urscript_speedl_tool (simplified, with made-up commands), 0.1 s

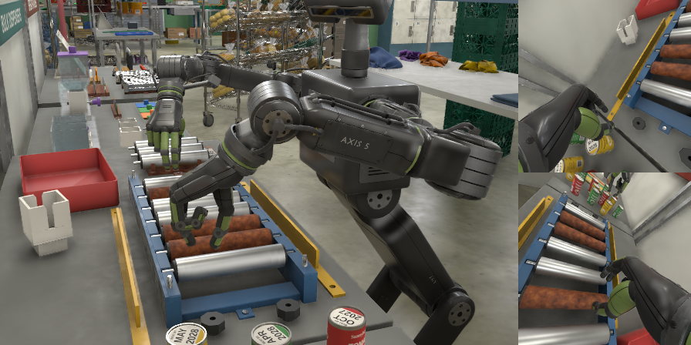R -194 377 1199, 1 100 -3, -5 -3 -100, 50, tips 15 14 124, 24 79 125, 6 79 125, -10 40 66, -21 39 60. L -81 343 714, -1 100 0, 98 1 -20, 10, tips 15 -29 124, 15 -64 125, 6 -44 74, -10 -41 66, -22 -39 60. Base. Camera 1457, 0 32 95, 100 0 0

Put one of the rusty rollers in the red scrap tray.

right: speedl(in_tool([0.037, -0.021, 0.021, -0.06, 0.01, -0.74]), a=5)
right: rq_move(137)
right: set_thumb([-0.010, -0.034, 0.010])
right: set_index([0.000, 0.030, 0.010])
right: set_middle([0.000, 0.035, 0.010])
right: set_ring([0.000, 0.000, 0.000])
right: set_little([0.010, 0.000, 0.010])
left: speedl(in_tool([0.000, 0.000, 0.000, 0.00, 0.00, 0.00]), a=5)
left: rq_move(229)
left: set_thumb([0.000, 0.000, 0.000])
left: set_index([0.000, 0.000, 0.000])
left: set_middle([0.000, 0.000, 0.000])
left: set_ring([0.000, 0.000, 0.000])
left: set_little([0.000, 0.000, 0.000])
set_base([0.000, 0.000, 0.00])
